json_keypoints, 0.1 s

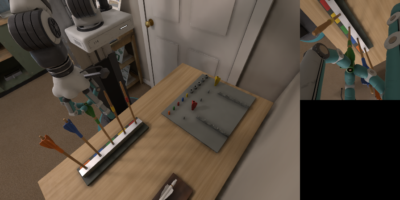R 493 -305 344, 1 -1 -100, -3 -100 1, 10, tips 0 -12 133, 97 -31 142, 7 11 133, -8 10 133, -93 -30 143. Base. Camera 889 -357 718, -50 41 -76, 72 68 -11
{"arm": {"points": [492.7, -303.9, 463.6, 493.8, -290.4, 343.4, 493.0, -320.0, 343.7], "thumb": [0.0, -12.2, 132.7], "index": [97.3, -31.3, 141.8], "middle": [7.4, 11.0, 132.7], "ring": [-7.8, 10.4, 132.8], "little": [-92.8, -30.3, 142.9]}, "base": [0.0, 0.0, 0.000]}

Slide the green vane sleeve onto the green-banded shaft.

{"arm": {"points": [492.6, -304.0, 450.6, 493.9, -295.5, 330.5, 493.4, -315.5, 330.8], "thumb": [0.0, -9.3, 130.9], "index": [101.6, -32.6, 138.5], "middle": [4.7, 9.4, 131.1], "ring": [-5.5, 7.2, 129.8], "little": [-92.4, -30.2, 143.5]}, "base": [0.0, 0.1, 0.000]}
